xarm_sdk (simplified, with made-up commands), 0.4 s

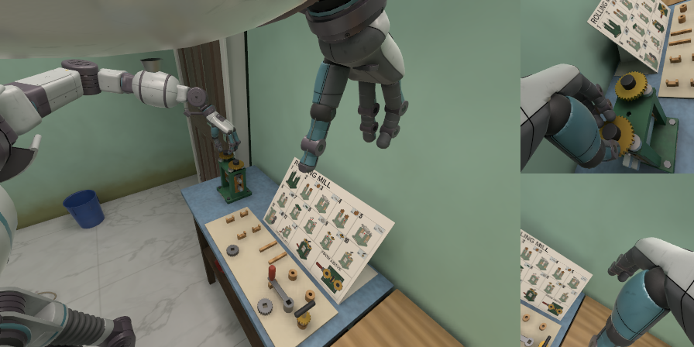R 578 -381 566, 0 0 -100, 100 0 0, 119, tips 21 -14 152, 30 130 154, 6 130 155. L 703 321 219, 0 -2 -100, -61 79 -2, 30, tips 21 -33 153, 34 -83 154, 9 -83 154. Camera 311 -566 721, 46 70 -56, 83 -55 -1
right.set_servo_cartesian([578.3, -381.3, 566.3, 179.8, 0.0, 90.1])
right.set_gripper_position(850)
right.move_thumb(21.3, -13.6, 151.9)
right.move_index(29.9, 129.6, 153.6)
right.move_middle(5.7, 130.3, 154.5)
left.set_servo_cartesian([702.6, 321.2, 218.8, -179.1, -0.5, -142.1])
left.set_gripper_position(213)
left.move_thumb(21.3, -33.0, 153.2)
left.move_index(33.6, -83.0, 154.2)
left.move_middle(8.7, -83.5, 154.5)

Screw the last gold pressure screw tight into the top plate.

right.set_servo_cartesian([578.2, -380.6, 566.4, 179.8, 0.1, 90.1])
right.move_thumb(21.2, -13.5, 151.9)
left.set_servo_cartesian([700.1, 320.8, 218.2, -178.4, -0.4, -115.7])
left.set_gripper_position(214)
left.move_thumb(21.4, -33.1, 153.2)
left.move_middle(8.7, -82.9, 154.7)
